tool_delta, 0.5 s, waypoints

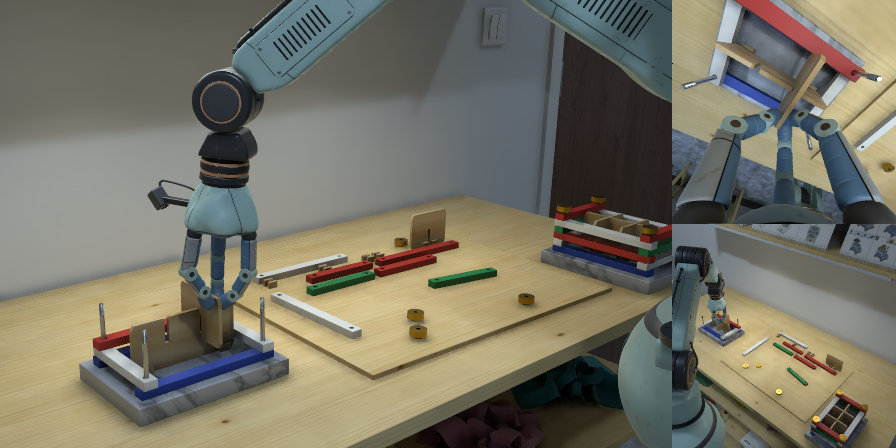R -145 399 1021, -8 100 -2, 76 7 65, 3, tips 0 -12 147, 6 5 147, -7 5 147. Base. Camera 514, 0 28 96, 100 -1 0

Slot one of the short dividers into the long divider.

R500502523500500501497t500506497i494494496m506495496
